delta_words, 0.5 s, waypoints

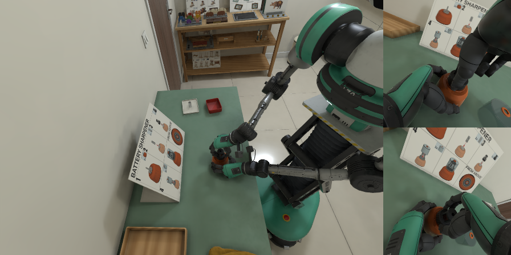R 66 783 472, 0 100 0, -96 0 29, 37, tips 15 19 124, 24 71 125, 6 72 125, -10 40 63, -21 40 58. L 69 838 464, -38 57 73, 89 0 46, 79, tips 16 2 124, 24 -91 126, 6 -93 126, -10 -43 56, -22 -41 51. Base. Camera 860, -8 76 64, 99 10 0

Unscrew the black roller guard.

R right 1 up 1 near 1 ccw 65 close 15t501527492i499487497m500486495r500500495l501501496 L right 0 tipaway 0 close 15t502455495i498523499m500521498r500500500l501501501 B500500500
